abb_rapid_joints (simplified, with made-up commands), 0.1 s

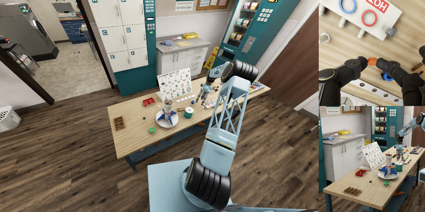R joints 37 58 15 69 -15 56 -155, 796 -402 91, -1 0 -100, -71 70 1, 14, tips 0 -20 175, 30 95 176, 0 17 177, -30 94 176. Torso joints 505. Base. Camera 19 191 876, 67 -10 -74, -14 -99 0
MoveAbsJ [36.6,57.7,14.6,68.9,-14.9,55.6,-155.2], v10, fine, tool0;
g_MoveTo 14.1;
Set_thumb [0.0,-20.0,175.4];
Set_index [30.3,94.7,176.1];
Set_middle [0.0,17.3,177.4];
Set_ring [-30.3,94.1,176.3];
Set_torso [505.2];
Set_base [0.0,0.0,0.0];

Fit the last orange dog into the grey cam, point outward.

MoveAbsJ [34.1,55.3,9.6,71.1,-9.4,54.7,-139.3], v200, fine, tool0;
g_MoveTo 0.0;
Set_thumb [0.0,-12.5,172.6];
Set_middle [0.0,6.5,173.5];
Set_ring [-30.3,94.0,176.4];
Set_torso [506.6];
